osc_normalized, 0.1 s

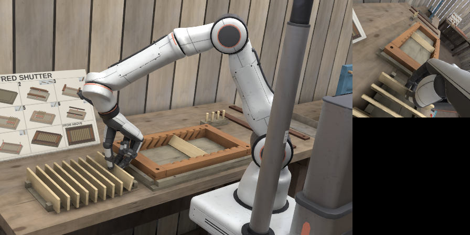R 461 275 61, 0 16 -99, -2 -99 -16, 4, tips 21 54 177, 34 78 178, 9 79 178, -14 58 86, -30 57 77. Base. Camera -679 1062 725, 70 -63 -33, -64 -76 11

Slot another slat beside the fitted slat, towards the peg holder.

[0.002, -0.066, 0.088, 0.026, -0.013, -0.012, 1.00, 0.000, 0.000, 0.000, 0.000, 0.000, 0.000, 0.000, 0.000, 0.000, 0.000, 0.000, 0.000, 0.000, 0.000, 0.000, 0.000, 0.000, 0.000]
